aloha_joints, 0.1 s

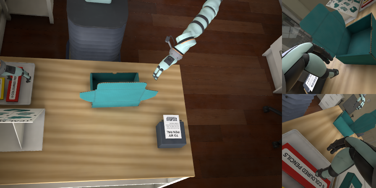R joints 38 67 -27 83 136 -96 -51, 481 -351 75, 2 0 -100, 0 100 0, 58, tips 13 3 104, 18 74 105, 3 74 105. L joints 31 88 -32 119 96 -33 4, 481 269 153, 19 -18 -97, -72 65 -26, 25, tips 12 -20 105, 18 -58 105, 3 -58 105. Torso joints 208. Base. Camera 1066 -64 1221, -40 21 -89, 7 98 19
[0.545, 1.534, -0.550, 2.085, 1.673, -0.580, 0.066, 0.31, 0.012, -0.020, 0.105, 0.018, -0.058, 0.105, 0.003, -0.058, 0.105, 0.668, 1.171, -0.472, 1.446, 2.380, -1.667, -0.884, 0.72, 0.013, 0.003, 0.104, 0.018, 0.074, 0.105, 0.003, 0.074, 0.105, 0.208, 0.000, 0.000, 0.000]

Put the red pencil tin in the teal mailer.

[0.544, 1.534, -0.551, 2.084, 1.674, -0.580, 0.064, 0.31, 0.012, -0.020, 0.104, 0.018, -0.058, 0.105, 0.003, -0.058, 0.105, 0.637, 1.162, -0.465, 1.352, 2.386, -1.693, -0.967, 0.72, 0.013, 0.003, 0.104, 0.018, 0.074, 0.105, 0.003, 0.074, 0.105, 0.208, 0.000, 0.000, 0.000]
